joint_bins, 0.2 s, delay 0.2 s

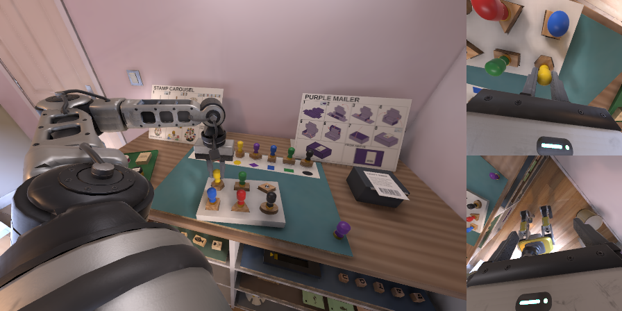R joints 155 40 -109 103 -37 104 -118, 301 -160 394, 0 0 -100, 0 -100 0, 110. L joints 61 96 -63 124 -89 87 72, 305 398 95, 0 0 -100, -69 73 0, 25. Torso joints 410. Base. Head 50 35. Camera 97 67 440, 53 63 -57, 76 -64 0

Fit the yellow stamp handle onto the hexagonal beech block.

128 128 128 128 128 128 128 255 125 128 131 128 128 128 39 1 128 128 128 128 128 128
